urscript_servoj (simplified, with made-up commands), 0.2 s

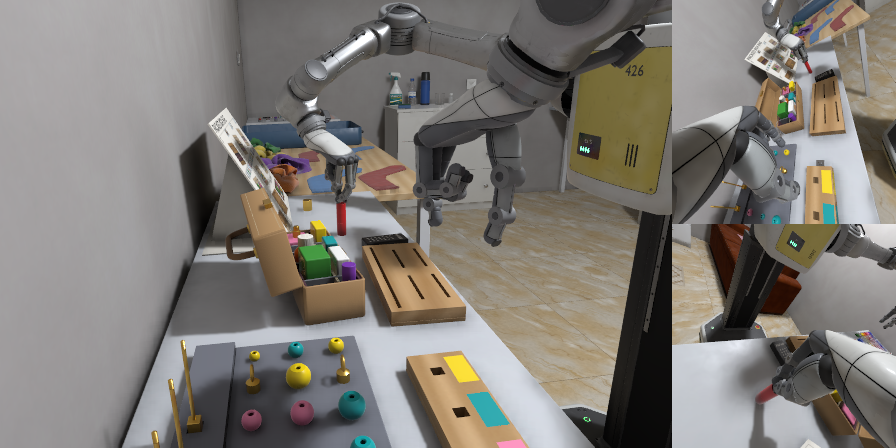R joints 97 68 -104 99 145 -71 -99, 546 -268 90, 0 -1 -100, -64 77 -1, 0, tips 18 45 134, 25 54 135, 6 51 134, -11 45 61. L joints 80 97 -71 132 112 -48 -11, 504 289 202, 0 0 -100, -50 87 0, 38, tips 13 -14 134, 16 -88 136, 7 -47 80, -11 -44 71. Torso joints 626. Base. Camera 698 730 354, -13 -94 -31, -99 15 -3
right: servoj([1.6947, 1.1796, -1.8094, 1.7200, 2.5264, -1.2386, -1.7327])
right: rq_move(255)
right: set_thumb([0.018, 0.045, 0.134])
right: set_index([0.025, 0.054, 0.135])
right: set_middle([0.006, 0.051, 0.134])
right: set_ring([-0.011, 0.045, 0.061])
left: servoj([1.4018, 1.7008, -1.2365, 2.3052, 1.9568, -0.8375, -0.1888])
left: rq_move(163)
left: set_thumb([0.013, -0.014, 0.134])
left: set_index([0.016, -0.088, 0.136])
left: set_middle([0.007, -0.047, 0.080])
left: set_ring([-0.011, -0.044, 0.071])
set_torso([0.626])
set_base([0.000, 0.000, 0.0000])

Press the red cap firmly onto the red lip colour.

right: servoj([1.6965, 1.1911, -1.7989, 1.7285, 2.5284, -1.2433, -1.7293])
right: set_thumb([0.019, 0.061, 0.128])
right: set_index([0.023, 0.047, 0.132])
right: set_middle([0.006, 0.046, 0.131])
left: servoj([1.4049, 1.7049, -1.2337, 2.3083, 1.9604, -0.8397, -0.1881])
left: rq_move(164)
left: set_thumb([0.012, -0.013, 0.134])
left: set_index([0.016, -0.088, 0.135])
set_base([0.000, 0.000, -0.0002])
